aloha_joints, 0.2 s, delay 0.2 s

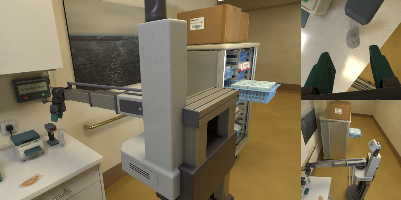R joints -10 173 219 8 -78 -32, 864 171 214, 19 17 -97, 66 -75 0, 53. Torso joints 831. Base. Camera -398 577 641, 66 -70 -27, -73 -68 -4
[-0.178, 0.173, 0.219, 0.133, -1.355, -0.554, 0.56, 0.831, 0.000, 0.000, 0.000]

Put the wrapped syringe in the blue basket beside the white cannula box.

[-0.178, 0.173, 0.219, 0.133, -1.355, -0.554, 0.56, 0.784, 0.000, 0.000, 0.000]
